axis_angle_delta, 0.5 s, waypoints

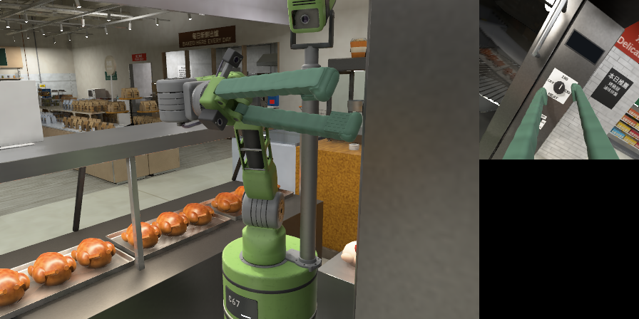R 575 531 1700, 0 100 0, 76 0 65, 70. Camera 1013 771 1746, -71 -66 -23, -68 73 -2

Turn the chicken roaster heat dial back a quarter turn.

position: 0.0 -5.4 0.0; rotation: -0.24 -0.77 0.60 0.3
